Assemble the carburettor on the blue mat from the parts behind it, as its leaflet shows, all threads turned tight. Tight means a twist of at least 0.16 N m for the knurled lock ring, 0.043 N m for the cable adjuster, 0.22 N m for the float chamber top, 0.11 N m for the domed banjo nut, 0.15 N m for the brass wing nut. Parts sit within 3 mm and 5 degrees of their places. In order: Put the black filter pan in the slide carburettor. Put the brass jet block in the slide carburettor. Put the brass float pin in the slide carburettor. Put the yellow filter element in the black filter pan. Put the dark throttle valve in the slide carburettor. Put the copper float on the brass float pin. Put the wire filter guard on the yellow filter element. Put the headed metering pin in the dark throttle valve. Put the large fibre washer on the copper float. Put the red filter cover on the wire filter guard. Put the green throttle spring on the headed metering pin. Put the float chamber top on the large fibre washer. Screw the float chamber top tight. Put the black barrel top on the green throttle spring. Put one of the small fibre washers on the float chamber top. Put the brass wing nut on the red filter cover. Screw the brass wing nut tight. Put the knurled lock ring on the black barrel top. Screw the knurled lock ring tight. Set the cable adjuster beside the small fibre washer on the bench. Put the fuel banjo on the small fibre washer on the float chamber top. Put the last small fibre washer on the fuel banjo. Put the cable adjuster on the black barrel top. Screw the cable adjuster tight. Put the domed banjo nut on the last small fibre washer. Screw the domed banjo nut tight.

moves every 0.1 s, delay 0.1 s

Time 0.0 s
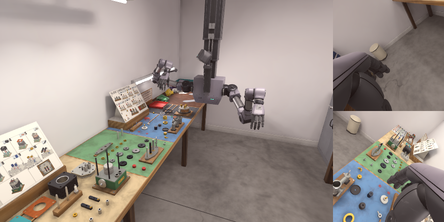C521 R498618711500600500462500408096t515488623i526605624m505606625r484606622l460602603e473613792 L648647566500600500538500592096t515512623i526395624m505394625r484394622l460398603e663663635

hold
R500499500e500499500 L500499500
R500496500e500496500 L500496500
R500492500e500492500 L500492500e500492500
R500488500e500488500 L500488500e500488500
R500484500e500485499 L500485500e500484500
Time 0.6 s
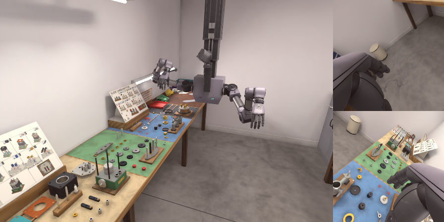C521 R498615711500600500462500408096t515488623i526605624m505606625r484606622l460602603e474610792 L648644566500600500538500592096t515512623i526395624m505394625r484394622l460398603e663660635

R500481500e500480500 L500481500e500481500
R500477500e504471506 L500477500e499478499
R500474499e510463513 L500474500e498476498
R500475499e507467509 L500476500e499476499
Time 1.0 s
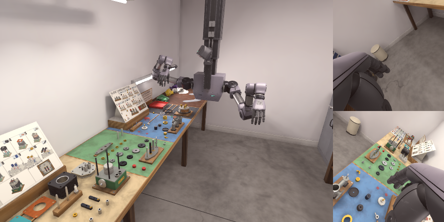C521 R498606711500600500462500407096t515488623i526605624m505606625r484606622l460602603e476598795 L648635566500600500538500593096t515512623i526395624m505394625r484394622l460398603e663650635

R501477500e502476502 L500478500e500478500
R501478500e501478501 L500478500e500478500
R500478500e502476502 L500477500e499477499
R499481499e499481499 L500480500e500480500
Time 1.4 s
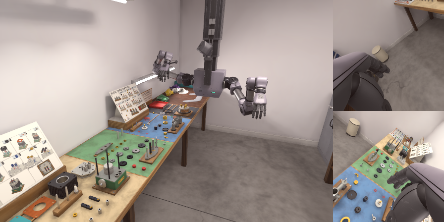C521 R499596711500600500462500408096t515488623i526605624m505606625r484606622l460602603e477587796 L648625566500600500538500592096t515512623i526395624m505394625r484394622l460398603e663641635

R500479500e500479500 L500479500e500479500
R500479500e499481499 L500480500e501480501
R500479500e500478500 L500479500e500479500
R500480500e499480499 L500480500e500480500
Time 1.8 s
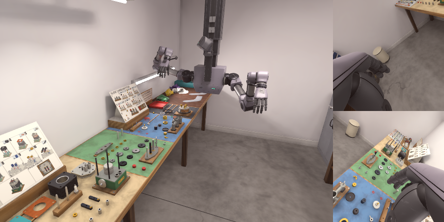C521 R498587711500600500462500408096t515488623i526605624m505606625r484606622l460602603e477578796 L648616566500600500538500592096t515512623i526395624m505394625r484394622l460398603e663632635

R500480500e499481499 L500480500e500480500
R500480500e498482498 L500481500e500480501
R500479500e501478501 L500479500e500479500
R500479500e501478501 L500479500e500479500
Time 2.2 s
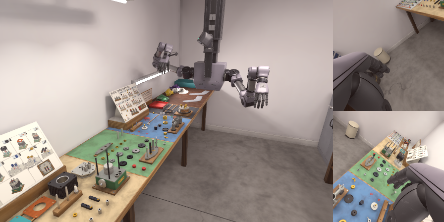C521 R498579711500600500462500408096t515488623i526605624m505606625r484606622l460602603e477570796 L648608566500600500538500592096t515512623i526395624m505394625r484394622l460398603e663623635

R500480500e499480499 L500479500e500479500
R500481500e497483497 L500481500e500481501
R500479500e500479500 L500479500e500479500
R500480500e500480500 L500480500e500480500
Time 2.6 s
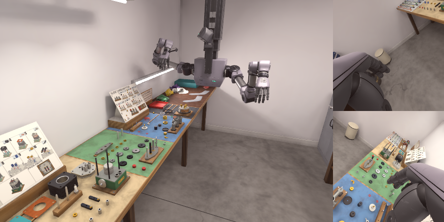C521 R498570711500600500462500408096t515488623i526605624m505606625r484606622l460602603e477561796 L648599566500600500538500592096t515512623i526395624m505394625r484394622l460398603e663614635

R500481500e499482499 L500481500e500480500
R500480500e500480500 L500480500e500480500
R500479500e502477502 L500479500e500480500
R500479500e501477501 L500479500e500479500
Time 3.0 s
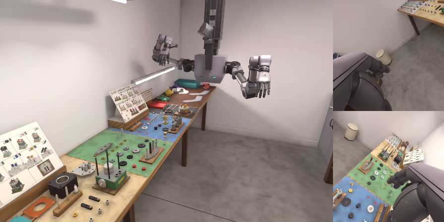C521 R498561711500600500462500408096t515488623i526605624m505606625r484606622l460602603e477552796 L648590566500600500538500592096t515512623i526395624m505394625r484394622l460398603e663605635

R500481499e498482498 L500481500e500480500
R500480500e499480499 L500480500e500479500
R500479500e501479501 L500479500e500479500
R500480500e500480500 L500480500e500480500
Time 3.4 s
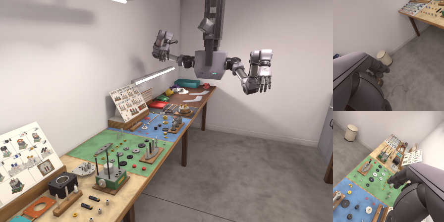C521 R498552711500600500462500408096t515488623i526605624m505606625r484606622l460602603e477543796 L648581566500600500538500592096t515512623i526395624m505394625r484394622l460398603e663597635

R500480500e499481499 L500481500e500480500
R500479500e500480499 L500479500e500479500
R500481500e498483497 L500480500e501480500
R500483500e494489492 L500483500e501482501
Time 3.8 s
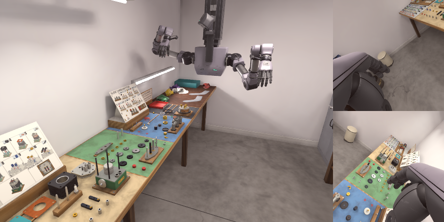C521 R498543711500600500462500408096t515488623i526605624m505606625r484606622l460602603e476535796 L648572566500600500538500592096t515512623i526395624m505394625r484394622l460398603e663588635

R500487500e489499485 L500487500e502485502
R500491500e493499490 L500491500e502490502
R500496500e499497498
Re501497502
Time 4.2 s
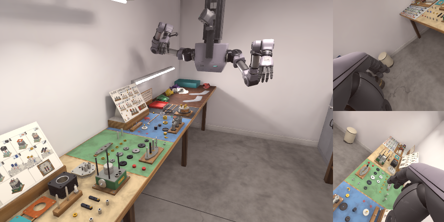C521 R498538711500600500462500408096t515488623i526605624m505606625r484606622l460602603e473534791 L648567566500600500538500592096t515512623i526395624m505394625r484394622l460398603e663584635

L500499500
hold
hold
hold
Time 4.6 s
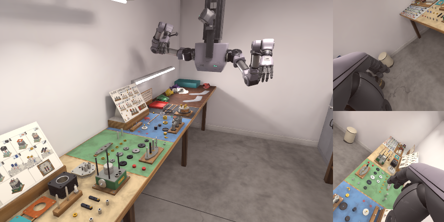C521 R498538711500600500462500408096t515488623i526605624m505606625r484606622l460602603e473534792 L648567566500600500538500592096t515512623i526395624m505394625r484394622l460398603e663584635

B501501499
B504504495
B508508489
B513512483
B517516477
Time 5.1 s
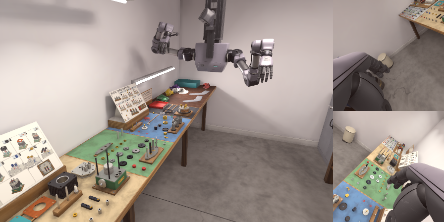C521 R499538710500600500459500409096t515488623i526605624m505606625r484606622l460602603e476534791 L644567561500600500541500591096t515512623i526395624m505394625r484394622l460398603e662584630

B522520471
B526524466
B529528461
B534531456
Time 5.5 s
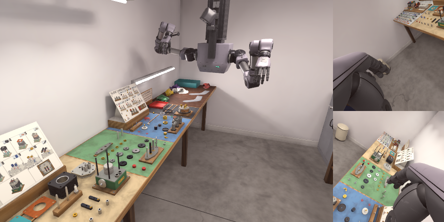C521 R501538707500600500450500413096t515488623i526605624m505606625r484606622l460602603e487534790 L631567544500600500550500587096t515512623i526395624m505394625r484394622l460398603e655584611

B537534452
B540536448
B543539443
B547541439
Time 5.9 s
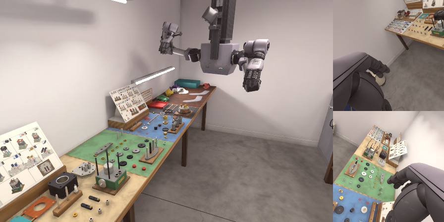C521 R504538702500600500438500422096t515488623i526605624m505606625r484606622l460602603e502534786 L607567521500600500562500578096t515512623i526395624m505394625r484394622l460398603e641584583

B550544436
B551545435
B553547431
B555548429
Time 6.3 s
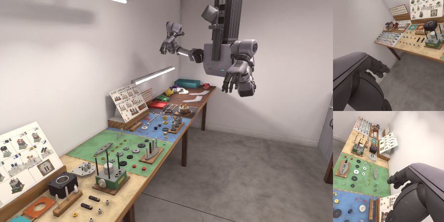C521 R506538694500600500424500436096t515488623i526605624m505606625r484606622l460602603e521534778 L572567497500600500576500565096t515512623i526395624m505394625r484394622l460398603e618583551

B556549428
B556548429
B556548429
B557549427
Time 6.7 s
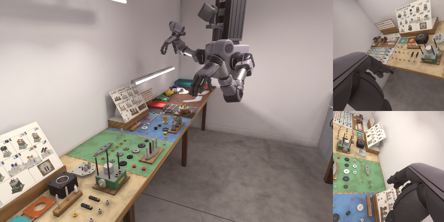C521 R507538686500600500412500453096t515488623i526605624m505606625r484606622l460602603e539534765 L529567480500600500588500547096t515512623i526395624m505394625r484394622l460398603e585583523

B556549428
B554547431
B552546433
B551545433
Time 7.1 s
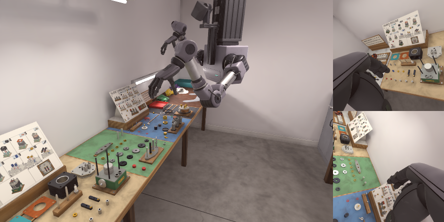C521 R506538678500600500404500473096t515488623i526605624m505606625r484606622l460602603e554534748 L484567472500600500596500527096t515512623i526395624m505394625r484394622l460398603e548583502

B549543437
B547541440
B545540442
B540537447
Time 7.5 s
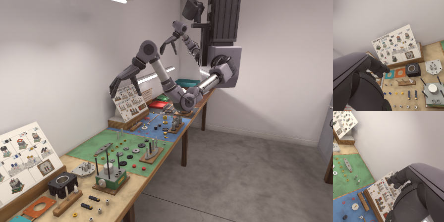C521 R503538672500600500400500491096t515488623i526605624m505606625r484606622l460602603e564534731 L444567472500600500600500509096t515512623i526395624m505394625r484394622l460398603e512583491

B537534451
B534531455
B530527461
B526524466
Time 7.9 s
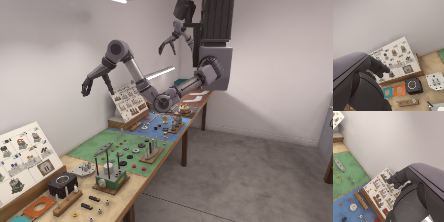C521 R501538667500600500400500505096t515488623i526605624m505606625r484606622l460602603e569534718 L415567478500600500600500495096t515512623i526395624m505394625r484394622l460398603e486583487

B522521471
B518517476
B513513482
B509508488
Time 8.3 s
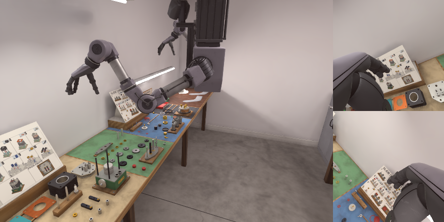C521 R500538665500600500401500512096t515488623i526605624m505606625r484606622l460602603e571534711 L400567482500600500599500488096t515512623i526395624m505394625r484394622l460398603e471583486

B504504494
hold
hold
hold
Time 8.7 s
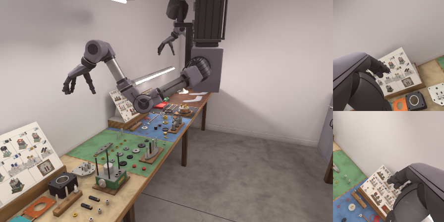C521 R500538665500600500401500513096t515488623i526605624m505606625r484606622l460602603e572534710 L398567483500600500599500487096t515512623i526395624m505394625r484394622l460398603e469583486

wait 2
Rr501490501l500498501
Rr504458494l505476507
Rr505437467l511447495
Rr503449447l512440467
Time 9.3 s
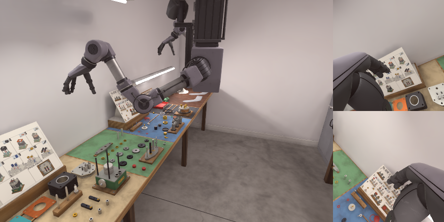C521 R500538665500600500401500513096t515488623i526605624m505606625r487577620l464587609e572534710 L398567483500600500599500487096t515512623i526395624m505394625r484394622l460398603e469584486

Rr501478457l507462454
Rr500496479l502490466
Rr500499493l499501485
Rr500500495l500501494
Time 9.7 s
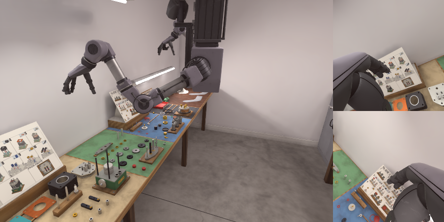C521 R500538665500600500401500513096t515488623i526605624m505606625r489539570l473537565e572534710 L398567483500600500599500487096t515512623i526395624m505394625r484394622l460398603e469584486

Rl500500496
R499501497498500500500
R498502493495500499500
R497504489492500498500
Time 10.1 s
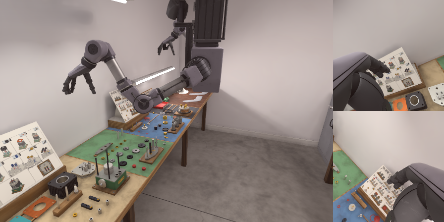C521 R499539664500600498401500513096t515488623i526605624m505606625r489540566l473538560e571534710 L398567483500600500599500487096t515512623i526395624m505394625r484394622l460398603e469584486

R497505486489501498500
R496506481486501497500
R496506477483502495500
R496506474479503493500
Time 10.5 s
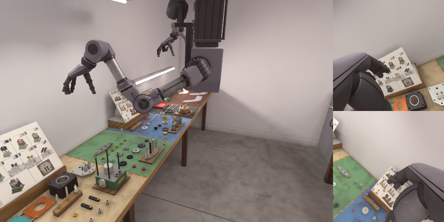C521 R498541656504598481401507514096t515488623i526605624m505606625r489540566l473538560e568536710 L398567483500600500599500487096t515512623i526395624m505394625r484394622l460398603e469583486

R496505470476504492500
R497503468473505490500
R498500466470506486500
R498497466468507483500
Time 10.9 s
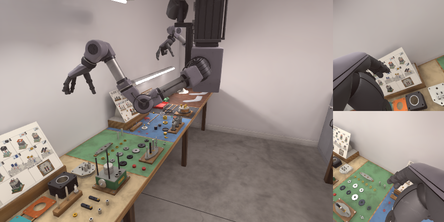C521 R497542642514583445404526514096t515488623i526605624m505606625r489540566l473538560e562542712 L398567483500600500599500487096t515512623i526395624m505394625r484394622l460398603e469584486

R498494468466509479500
R497490470464510475500
R496486474462511470500
R493483479461511465500
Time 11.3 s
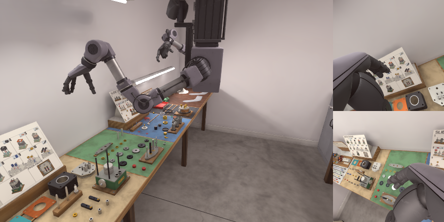C521 R496537627524537410421561504096t515488623i526605624m505606625r489540566l473538560e555553712 L398567483500600500599500487096t515512623i526395624m505394625r484394622l460398603e469584486

R489481485460511460500
R484481493460511454500
R479483500460510450500
R474488508461507446500
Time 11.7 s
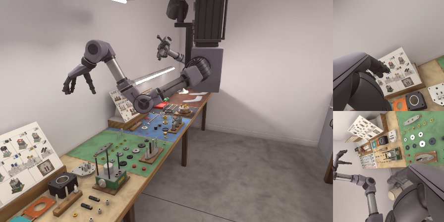C521 R491526621509467406468588466096t515488623i526605624m505606625r489540566l473538560e553566710 L398567483500600500599500487096t515512623i526395624m505394625r484394622l460398603e469584486

R468495516459505441500e503539489
R463505523458502438500
R461516527458499437500
R461529530456496435500
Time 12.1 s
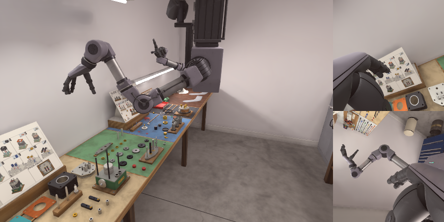C521 R474524630456433441532550420096t515488623i526605624m505606625r489540566l473538560e555584704 L398567483500600500599500487096t515512623i526395624m505394625r484394622l460398603e469584486

R462542532454492433500
R466555532452490434500
R471566530449489436500
R476581529445489435500
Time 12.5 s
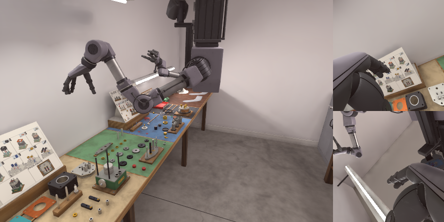C521 R457545645409472468542447426096t515488623i526605624m505606625r489540566l473538560e566597696 L398567483500600500599500487096t515512623i526395624m505394625r484394622l460398603e469583486

R480602528439492432500
R488619525443499433500e539521470
R497621518460505441500
R504613511484507451500
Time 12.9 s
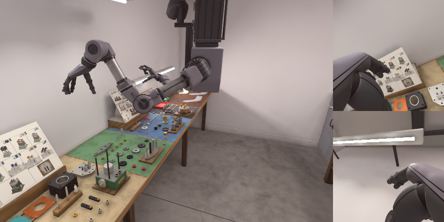C521 R451593657415532458464407500096t515488623i526605624m505606625r489540566l473538560e581605684 L398567483500600500599500487096t515512623i526395624m505394625r484394622l460398603e469583486

R509600505504504460500
R515588503517497466500
R520576504524490472500
R524559505525485478500
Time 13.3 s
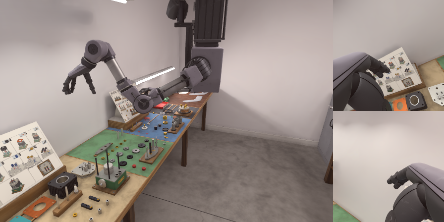C521 R457636659445576465420440496096t515488623i526605624m505606625r489540566l473538560e584607681 L398567483500600500599500487096t515512623i526395624m505394625r484394622l460398603e469584486

R527550504525481481500
R528540504522478484500
R528532504519476487500
R528527503517475489500
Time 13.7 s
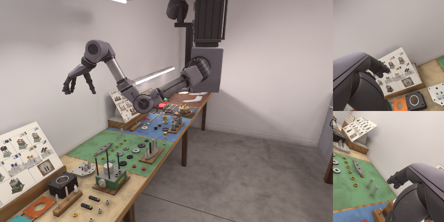C521 R470657661475595484415470456096t515488623i526605624m505606625r489540566l473538560e582606684 L398567483500600500599500487096t515512623i526395624m505394625r484394622l460398603e469583486

R528522502513475491500
R527517502510475492500
R526513503508476493500
R523510501506478494500
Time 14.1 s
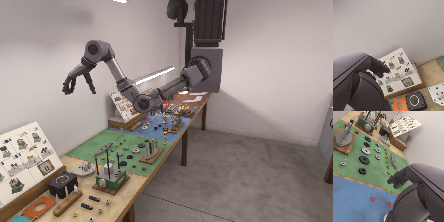C521 R483667663491600496436491424096t515488623i526605624m505606625r489540566l473538560e580605686 L398567483500600500599500487096t515512623i526395624m505394625r484394622l460398603e469583486

R521507501504480496500
R518505501502481497500
R517504502502483497500
R514502501501486497500
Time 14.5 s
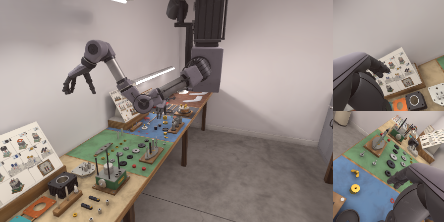C521 R492670663497600500461499408096t515488623i526605624m505606625r489540566l473538560e579604687 L398567483500600500599500487096t515512623i526395624m505394625r484394622l460398603e469583486

R512501501500488498500
R508501501500491499500
R506501501500494499500
R504501500500496499500
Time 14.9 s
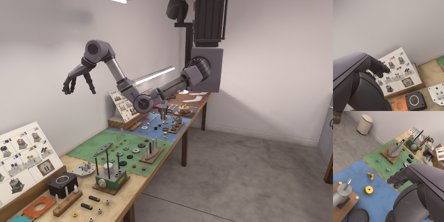C521 R497670664499600500476500403096t515488623i526605624m505606625r489540566l473538560e578604687 L398567483500600500599500487096t515512623i526395624m505394625r484394622l460398603e469583486

hold
hold
hold
R500511500t500503501i500498501m500497500
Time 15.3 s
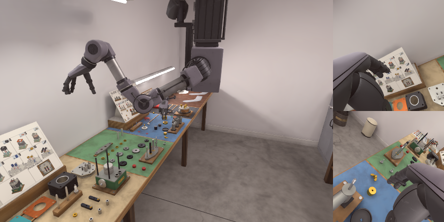C521 R497670664500600500479500402096t515488623i526605624m505606625r489540566l473538560e578604687 L398567483500600500599500487096t515512623i526395624m505394625r484394622l460398603e469583486

R500525500t500506501i499494501m500494500
R500541499t500509501i499491501m500491500
R500550499t500510500i499490500m500490500
R501545498t500505500i500496500m500495500
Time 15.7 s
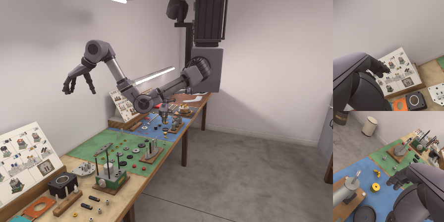C521 R497683664500600500479500402087t515496624i525597626m505599625r489540566l473538560e575616674 L398567483500600500599500487096t515512623i526395624m505394625r484394622l460398603e469584486

R500533499t500505500i500496500m500495500
R500517501t500505501i500499500m500498500
R500505500t500513501i500494501m500494500r500500498l500500498
Rt500501500i500499500m500498500r500501500l500499500
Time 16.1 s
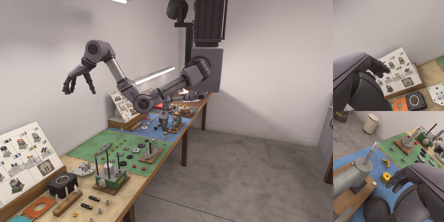C521 R497695663500600500479500402075t515503625i525592626m505593625r489540566l473538559e572620669 L398567483500600500599500487096t515512623i526395624m505394625r484394622l460398603e469584486

Rt500503500i500498500m500497500l500499500
R500501500t500495499i500501499m500501500r500500501l500500501
R501507500
R501514500m500501500
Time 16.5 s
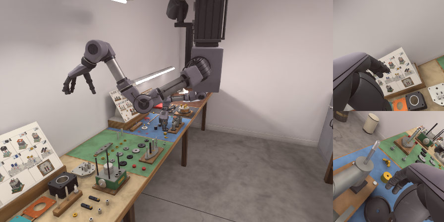C521 R498696663500600500479500402070t515505625i524590625m505590625r489540566l473537559e572621668 L398567483500600500599500487096t515512623i526395624m505394625r484394622l460398603e469583486

R501515500
R500511500
hold
hold
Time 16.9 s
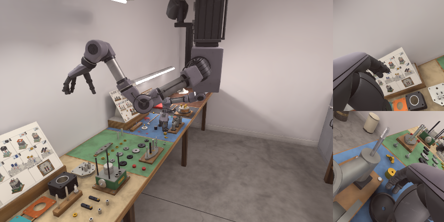C521 R498701663500600500479500402073t515503624i525591625m505591625r489540566l473537560e570622666 L398567483500600500599500487096t515512623i526395624m505394625r484394622l460398603e469583486

hold
Rt500505500i500496500m500496500
Rt500506500i499494500m500495500
Rt500506500i499494500m500495500
Rt500505500i499494500m500495500
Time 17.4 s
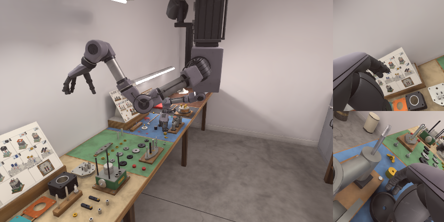C521 R498701663500600500479500402063t515508624i524586625m505587625r489540566l473537560e571622666 L398567483500600500599500487096t515512623i526395624m505394625r484394622l460398603e469583486

Rt500505500i499494500m500495500
Rt500505500i499495500m500495500
Rt500504500i500495500m500495500
Rt500499500i500501500m500495500
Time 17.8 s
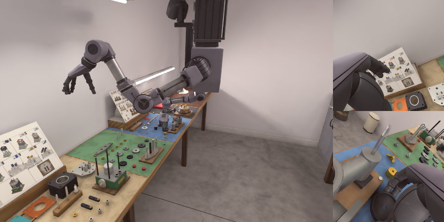C521 R498701663500600500479500402054t515511624i524580625m505581625r489540566l473537560e571622665 L398567483500600500599500487096t515512623i526395624m505394625r484394622l460398603e469583486

Rt500503500i500499500m500499500
Rt500509500i500497500m500498500r500500498l500500498
Rt501514499i500494500m500497499r500500497
Rm500496499r500500497l500500497
Ri499493500m500494499r500500497
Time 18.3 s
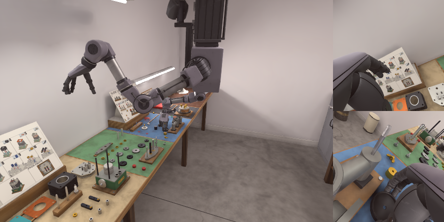C521 R498701663500600500479500402053t515513624i524581626m505581625r489540563l473537557e571622666 L398567483500600500599500487096t515512623i526395624m505394625r484394622l460398603e469583486

Ri499493499m500493499r500500497l500500498
Rr500500497l500500498
Rm500494499r500500497l500500498
hold
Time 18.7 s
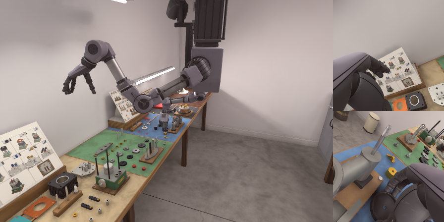C521 R498701663500600500479500402053t515513624i523580625m505581625r489540560l473537555e571622666 L398567483500600500599500487096t515512623i526395624m505394625r484394622l460398603e469583486

R500495500t501512499r500501497l500501498
R500486500500498501500
R501474500500496500500
R503461499500493500500r500501499l500501498
